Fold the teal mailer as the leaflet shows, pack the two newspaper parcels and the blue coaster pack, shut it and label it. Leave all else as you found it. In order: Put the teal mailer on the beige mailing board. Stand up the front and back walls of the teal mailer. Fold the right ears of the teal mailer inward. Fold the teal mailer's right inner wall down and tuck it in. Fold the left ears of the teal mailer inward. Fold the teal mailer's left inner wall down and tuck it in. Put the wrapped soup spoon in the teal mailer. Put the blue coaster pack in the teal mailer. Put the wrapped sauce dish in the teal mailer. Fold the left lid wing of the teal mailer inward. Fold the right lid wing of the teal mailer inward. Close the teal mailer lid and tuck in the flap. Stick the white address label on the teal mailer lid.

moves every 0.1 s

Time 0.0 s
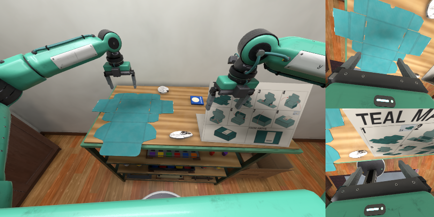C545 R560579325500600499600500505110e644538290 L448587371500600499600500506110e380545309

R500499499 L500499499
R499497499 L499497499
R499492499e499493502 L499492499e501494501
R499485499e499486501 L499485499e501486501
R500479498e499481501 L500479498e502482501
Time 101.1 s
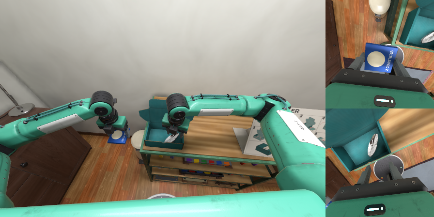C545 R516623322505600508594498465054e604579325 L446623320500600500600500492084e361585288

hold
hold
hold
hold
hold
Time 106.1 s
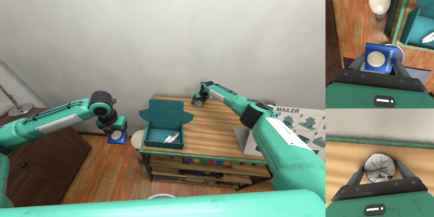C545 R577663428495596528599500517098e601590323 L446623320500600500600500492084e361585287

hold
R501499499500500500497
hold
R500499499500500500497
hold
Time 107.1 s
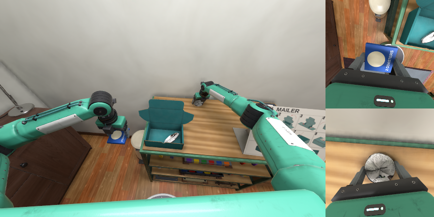C545 R577663428495596529599500517084e601590323 L446623320500600500600500492084e361585287

hold
R500499499500500500497
R500499499500500500497
R500499499500500500497
R500499498500500500497
hold
R500499498500500500497
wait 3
R499499499
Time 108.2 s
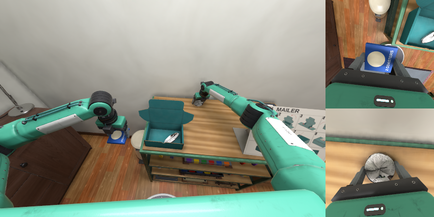C545 R577663428495596529599500517083e601590323 L446623320500600500600500492084e361585287

hold
hold
hold
R500479499e503489501
R500460496e514480499
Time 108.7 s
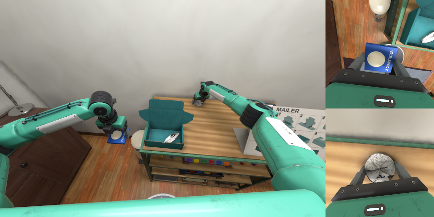C545 R577661428495596528599500517083e601588323 L446623320500600500600500492084e361585287

R503452480501500500500e535478489
R504460460
R507467444
R507474436
R505480432e548490460
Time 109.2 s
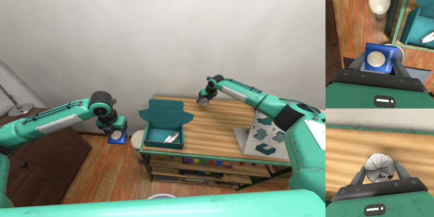C545 R579642407495595529599500517083e627580310 L446623320500600500600500492084e360585287

R501483430e542487461
R497485429
R494486429500500500500
R490487429
R485488430
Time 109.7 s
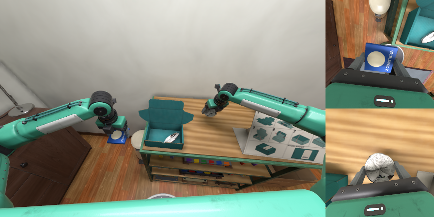C545 R577634370495595530599500517083e646574289 L446623320500600500600500492084e360585287

R479489432e514494478
R472490435e508496487
R464491440499497500500e501499499
R456493444499494500500e493504512
R447494453500491500500e483507528
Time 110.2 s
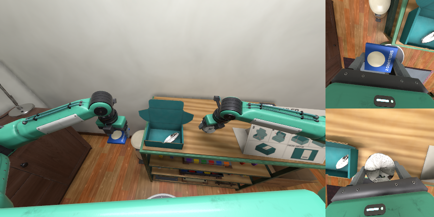C545 R562630337494596529598500521083e649573285 L446624321500600500600500492084e360585288

R440495462500489501500
R433496473499488501500
R430498484499488500500
R429500496500487500500
R429502506500487500500e438510550
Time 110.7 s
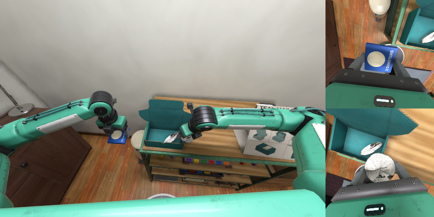C545 R528629326488596527591500541083e626581311 L446624321500600500600500492084e361585287

R432504514500487500500e439505542
R435506522500486501500
R441513530500486501500
R450519533500487501500
R471514523
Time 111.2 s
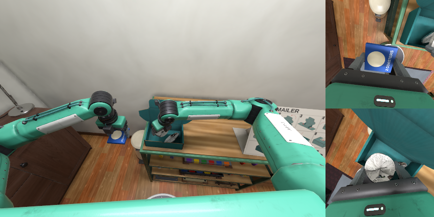C545 R495635338482596522578500562083e597585327 L446624320500600500600500492084e361585287

R491504509501497501500
R502499501
hold
hold
hold
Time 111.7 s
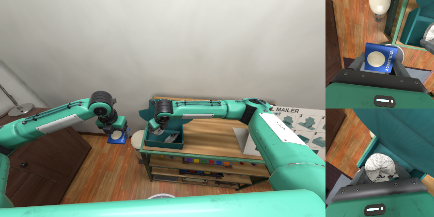C545 R492636341481596523576500564083e595586327 L446623320500600500600500492084e361585287

R501499501
R502499501
hold
hold
hold
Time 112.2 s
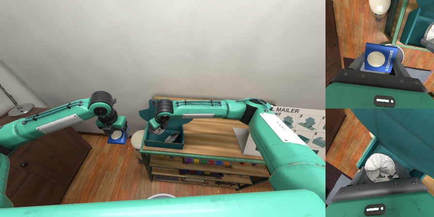C545 R493636341481596523577500564083e595586327 L446624320500600500600500492084e361585287

R501513503500508500500
R502527506500515500500
R502535504500511500500e495518496
R501536501e497517495
R501536499e498518494
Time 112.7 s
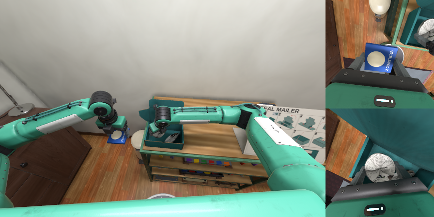C545 R493650343484596525585500553083e594593325 L446624320500600500600500492084e361585287

R501534498e498517494
R501525499
R501517499
R501508499
hold
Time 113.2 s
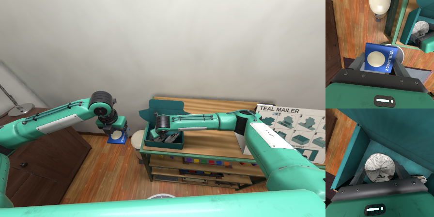C545 R493662343484596525585500553083e593599323 L446624320500600500600500492084e361585287

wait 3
R500498499
hold
hold
R501498499
hold
hold
R501500499500501500513
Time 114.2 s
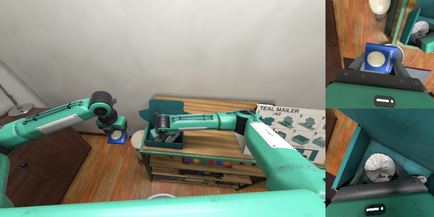C545 R493662343484596525585500553083e593599323 L446624320500600500600500492084e361585287

R501497499
R501477498500500500500
R501454499500500500497
R501442499e501470511
R501444495501498501497e503470509
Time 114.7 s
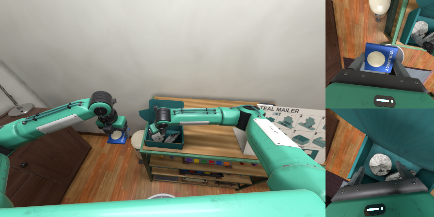C545 R493647343484596525585500553093e594591326 L446624320500600500600500492084e361585287

R506457473503490504500
R514472451505481508497 L505500500
R527480454506477510500 L524504506
R539481471506476510497 L545509514
R552483495505477509500 L557513519e546511543
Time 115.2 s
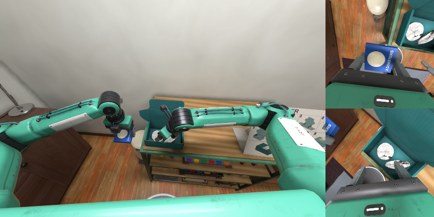C545 R503630327464590525564504576085e615585318 L455626324500600500600500492084e369589296

R561484511505478509497 L557514519e547499542
R565483518505479509500 L555512518e548499537
R565482517505479509497 L555512518e551505532
R563483517506479508500 L553512517
R560484518506479508497 L552513517500501500500
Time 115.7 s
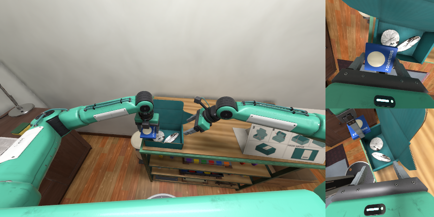C545 R535621335442580515530504595079e649573285 L484634334499600500600501492084e394591314

R550486522505482507500 L553513518
R538490527503486506497 L551512518
R519496535502491503500 L533508512501500499500
R503501538501496501497e487505526 L512502504
R494501526
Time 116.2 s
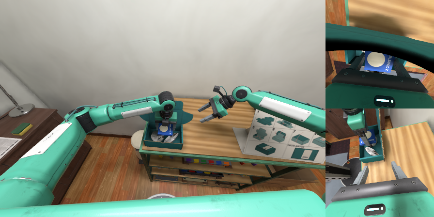C545 R552618351433574506509501600070e651572280 L504639341499600500600501491084e413594320

R495499509500500499497
hold
R500499497501500500497
hold
R499499499500500500497
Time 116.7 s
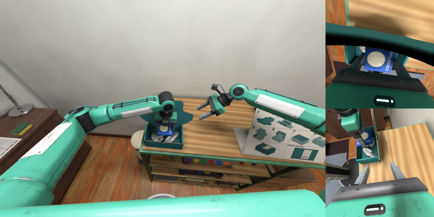C545 R551618354433574506509500600064e650572282 L504639341499600500600501491084e414594321

L498499500
R499499499500500500497 L498499500500500500497
L499499499
R499499499500500500497
hold
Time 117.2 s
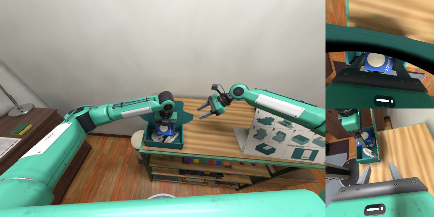C545 R551618354433574506509500600055e650572282 L504639341499600500600501491084e414594320

R499499499500500499497
hold
R498499498500500500497
hold
R499499499500500500497
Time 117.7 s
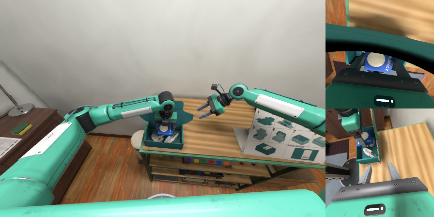C545 R551618354433574505509501600049e650572282 L504639341499600500600501491084e414594320

hold
R499498499500500500497 L499500499
L498510498
L496521497
L497528498e497511495
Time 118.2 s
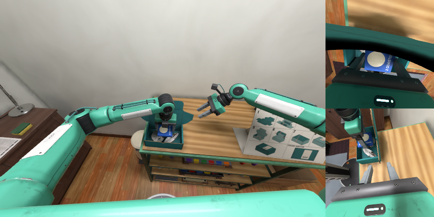C545 R551618354433574505509501600043e650572282 L504643341499600500600501491084e413596319

L498529499
L499526499
R499499499501500500497 L499524498
L499518499
R499499498 L499512499
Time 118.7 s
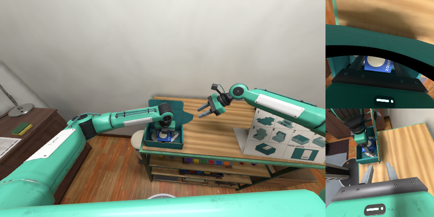C545 R551618354433574506509500600040e650572282 L503657340499600500600501491084e413602317

L500506499
hold
L499498499
hold
R499499499
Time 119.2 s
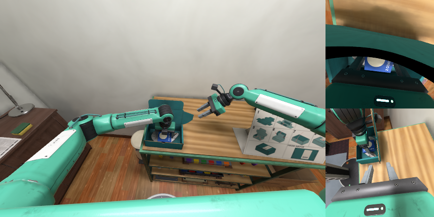C545 R551618354433574506509500600040e650572282 L503659340499600500600501491084e413603317

hold
L498499499
hold
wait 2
L499500499500500500513
L499497499
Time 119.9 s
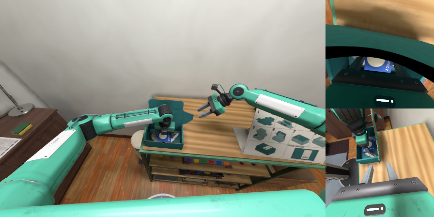C545 R551618354433574506509500600040e650572282 L503659340499600500600501491090e413603316

L499478499
L498456498500501499497
L495447495501505499500e493474509
L489451490501512499497
L477460482501525498500
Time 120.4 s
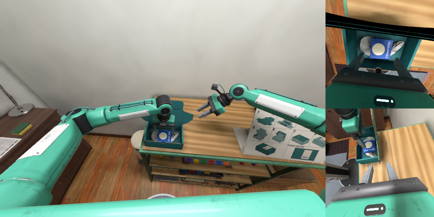C545 R551618354433574506509500600040e650572282 L501640339501600501598500483091e410593319

L465468473502538498497
L459473468503544497500
L458473472503545497497
L460473493502545497500
L462472517502545497497
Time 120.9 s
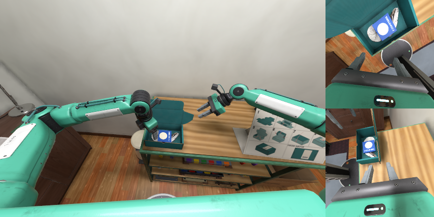C545 R551618354433574506509500600040e651572282 L482624328508600503559498420085e387584312

L463471536502544497500
L464471544503542498497e477477489
L472476546502535498500
L482483545502527498497
L496493543501515499500
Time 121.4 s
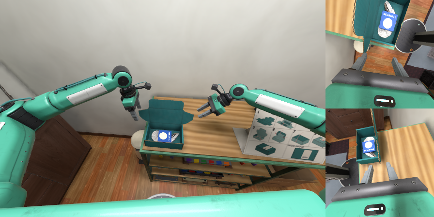C545 R552618354433574506509500600040e651572282 L466612350514599498495499400076e378574308

L506500539501505500497
L508502524
L503501508501500500497
hold
L499499498501500500497
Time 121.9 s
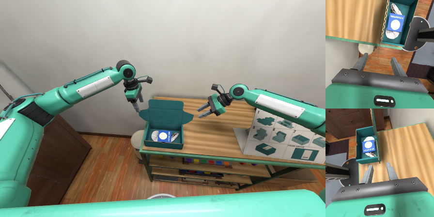C545 R551618354433574506509500600040e650572282 L468612361514599498490500400070e383574312

hold
L500500499500500500497
hold
L499500499500499500497
L499499499
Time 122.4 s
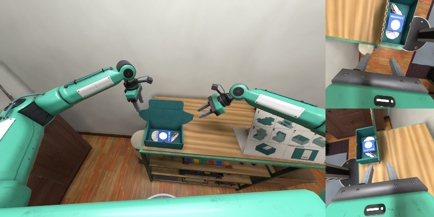C545 R551618354433574506509500600040e651572282 L468612361514599498491500400061e383574312

L499499499500500500497
hold
L499499498500500500497
hold
L499499499500500500497
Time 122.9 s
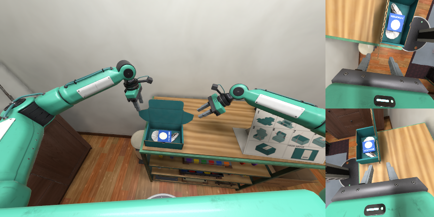C545 R551618354433574506509500600040e651572282 L468612361514599498491500400055e383574312

hold
L500499499500500500497
hold
L499499498501500500497
hold
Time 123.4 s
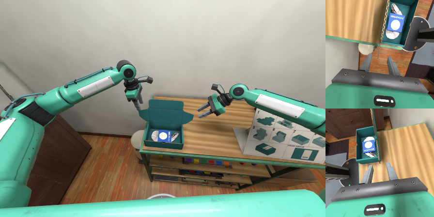C545 R551618354433574506509500600040e651572282 L468612361513599499491500400046e383574312

R499499499500500500495 L499500499500500500489
R492506500499500500500 L501507500499500500500
R481517501498500500500 L503518500498500500500
R472525502497500500500 L503525500497500500500
R469527502497501500500 L503527500497500500500
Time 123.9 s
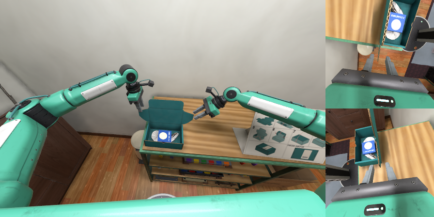C545 R545624355433574504509503600035e647576287 L469618361513599496491497400035e385577312

R477520501 L502520499
R490508499 L501509498
R498500498 Le502497502
R500498498500500500465 L500498498500500500465
hold
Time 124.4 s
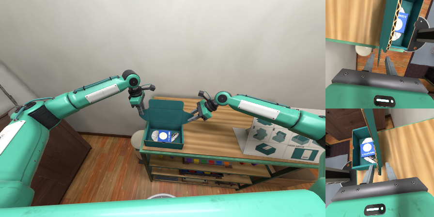C545 R539629355433574503509504599035e644578291 L470624361513599495491496401023e386579313

hold
hold
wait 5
R498499498
hold
hold
